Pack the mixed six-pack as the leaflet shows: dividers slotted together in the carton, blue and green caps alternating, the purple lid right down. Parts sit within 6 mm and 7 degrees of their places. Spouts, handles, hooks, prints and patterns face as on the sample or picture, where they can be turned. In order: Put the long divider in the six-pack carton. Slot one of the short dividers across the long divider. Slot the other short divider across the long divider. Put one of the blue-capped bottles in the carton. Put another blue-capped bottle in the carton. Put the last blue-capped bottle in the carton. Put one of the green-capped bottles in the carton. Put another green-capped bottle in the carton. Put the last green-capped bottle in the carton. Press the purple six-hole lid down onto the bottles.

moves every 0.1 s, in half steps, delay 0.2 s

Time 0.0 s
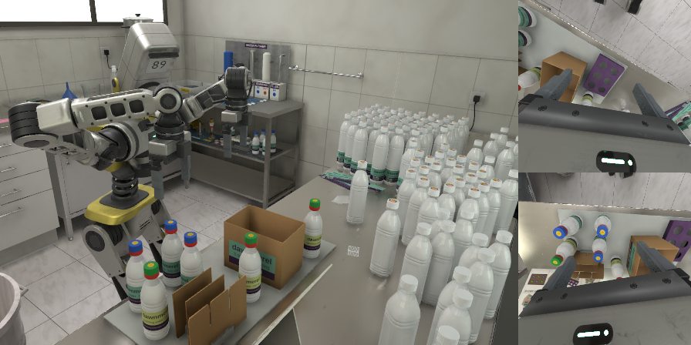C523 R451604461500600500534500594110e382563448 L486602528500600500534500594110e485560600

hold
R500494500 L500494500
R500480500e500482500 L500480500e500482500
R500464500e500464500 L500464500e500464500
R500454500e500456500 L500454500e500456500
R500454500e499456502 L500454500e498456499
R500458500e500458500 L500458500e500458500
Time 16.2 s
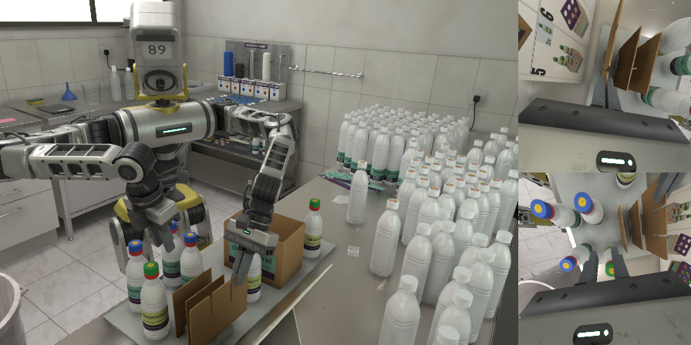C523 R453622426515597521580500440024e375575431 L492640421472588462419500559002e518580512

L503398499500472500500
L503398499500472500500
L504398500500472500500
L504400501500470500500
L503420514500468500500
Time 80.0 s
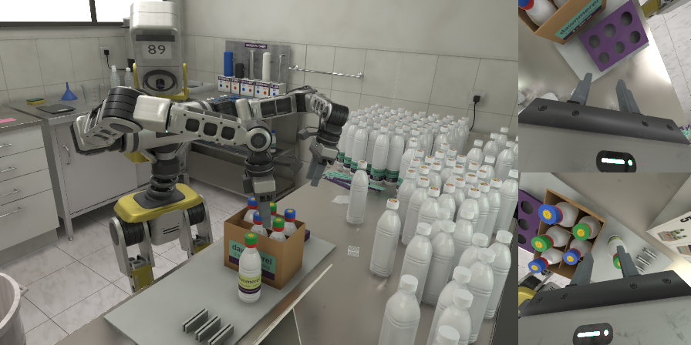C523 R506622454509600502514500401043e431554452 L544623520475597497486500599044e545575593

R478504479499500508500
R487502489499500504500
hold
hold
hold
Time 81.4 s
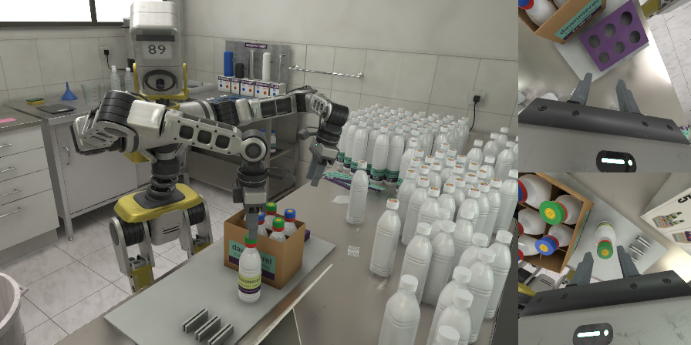C523 R500626448501600500514500401043e429556450 L545623520475597497486500599044e545575593

R500524500
R500510500
hold
hold
R500500500500500500460
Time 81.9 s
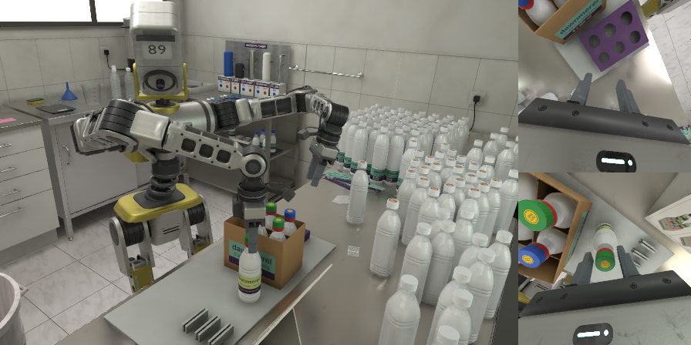C523 R500635448501600500514500401043e430560449 L545623520475597497486500599044e545575593

R500500500500500500460
R500500500500500500460
R500500500500500500490
R500500500500500500490
R500500500500500500490
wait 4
R500488500
R500472500
R501442498500500500500
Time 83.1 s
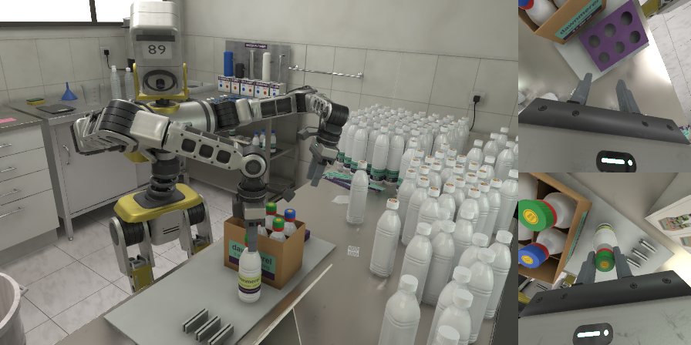C523 R500635448501600500514500401030e430560449 L545623520475597497486500599044e545575593

R500418500e494462515
R500404500e493456519 Le499492502
R502398501
R502396501
R500396504
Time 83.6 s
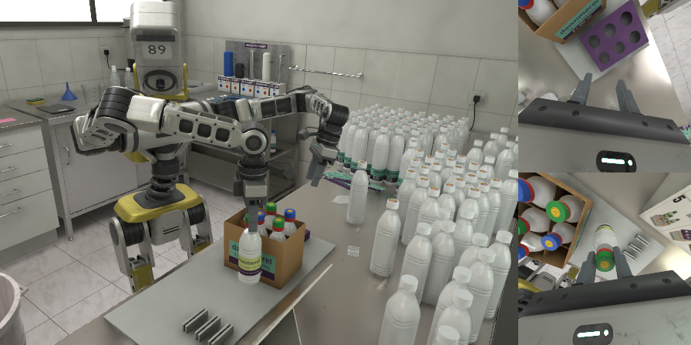C523 R500618447500600500514500401030e428553451 L545623520474597497486500599044e545574593

R497400518
R493406534
R486422557
R483442577
R479462591e480458529
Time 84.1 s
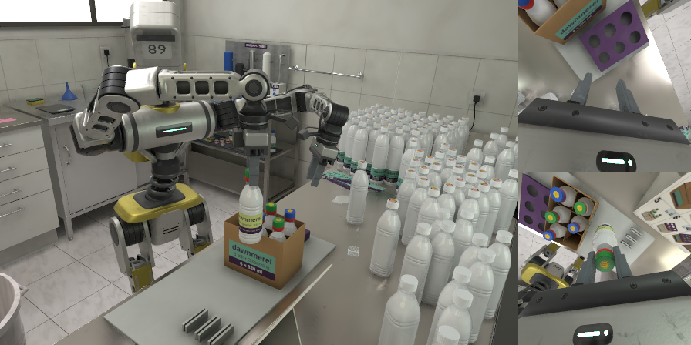C523 R499591451500600500514500401030e427543458 L545623520475597497486500599044e545574593

R478480594e480462529
R480508589e486474520
R483532577
R489546549
R493550523
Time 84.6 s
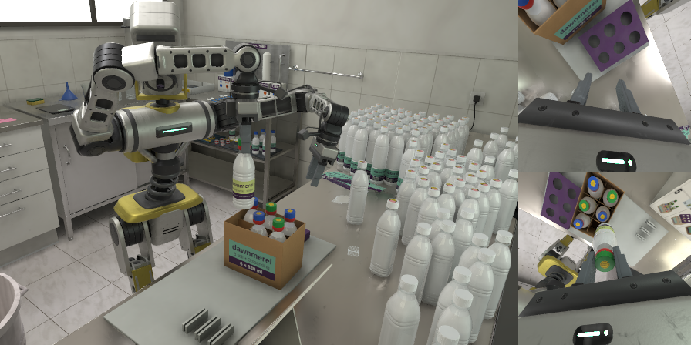C523 R494583475501600500514500401030e422533465 L545623520475597497486500599044e545574593

R498540506
R500524500
R500508500
hold
R500498500
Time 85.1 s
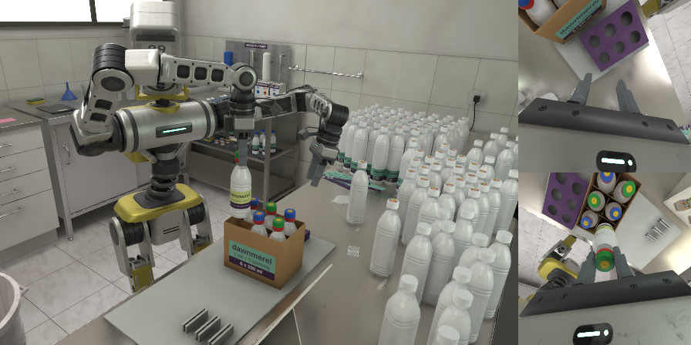C523 R492594482500600500514500401030e422534463 L545623520475597497486500599044e545574593

R500498500
R500500500
R500510500
R500522500
R500532500
R498538499
R497544501
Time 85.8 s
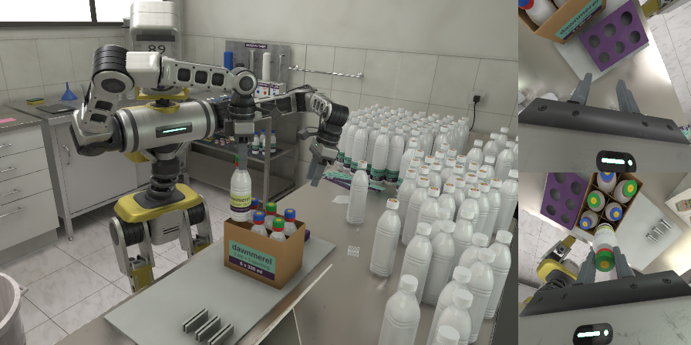C523 R492598482500600500515500401030e423535463 L545623520475597497486500599044e545574593

R500552500e510510495
R500568500e517516496
R500582500e520524493
R499586502
R499578502
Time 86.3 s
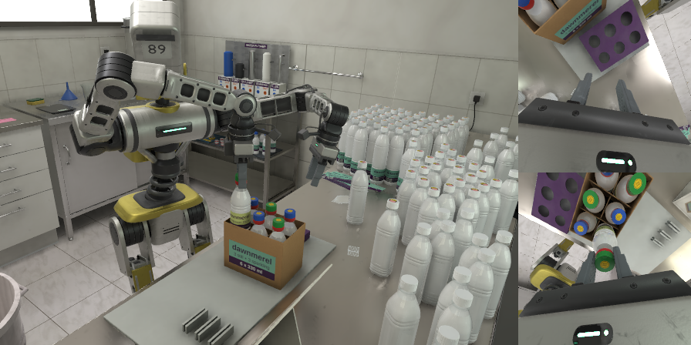C523 R492612482501600500514500401030e425539461 L545623520475597497486500599044e545574593

R497560501
R498542499
R500528500
R500518500
hold
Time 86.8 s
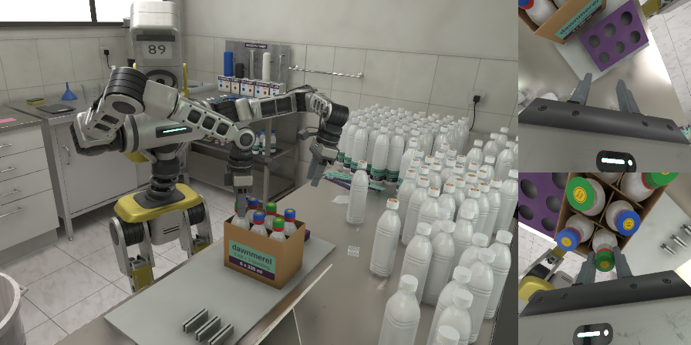C523 R492632482500600500514500401030e431546459 L545623520475597497486500599044e545574593

R500502500
R500502500
hold
R500498500
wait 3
R500500500500500500514
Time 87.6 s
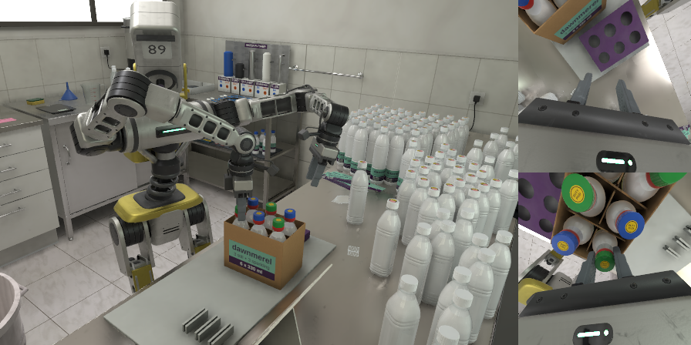C523 R492634482500600500514500401030e432547459 L545623520475597497486500599044e545574593

hold
hold
Re500518485
Re497540464
Re495554457
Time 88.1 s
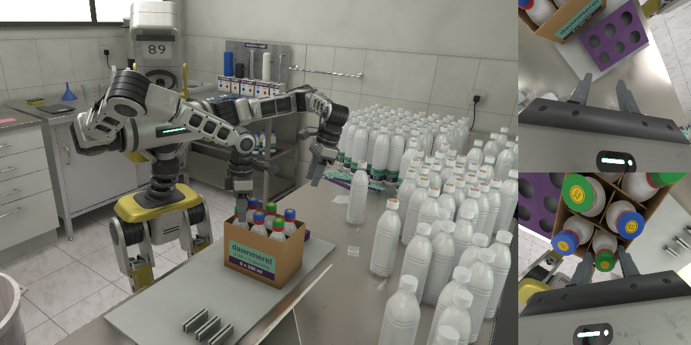C523 R492634482500600500515500401044e432547459 L545623520475597497486500599044e545574593

Re496562460
Re499566465
Re500564472
Re501566477
Re503570482
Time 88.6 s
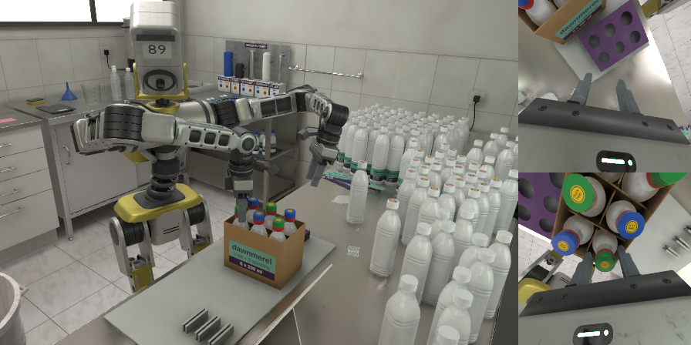C523 R492634482500600500514500401044e431561448 L545623520475597497486500599044e545574593

Re503574486
R500494500e501550492
R500482500
R499460502
R499434504
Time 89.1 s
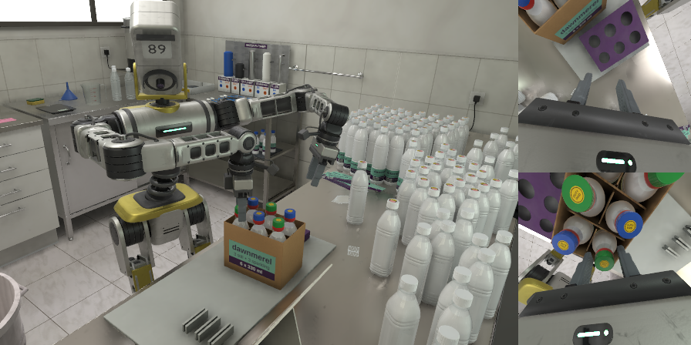C523 R492633482500600500514500401044e431579444 L545623520475597497486500599044e545574593

R497438529500500496500
R495460567503500488500
R492482591502500484500
R492496598502500484500
R493510600503500482500 L500508500
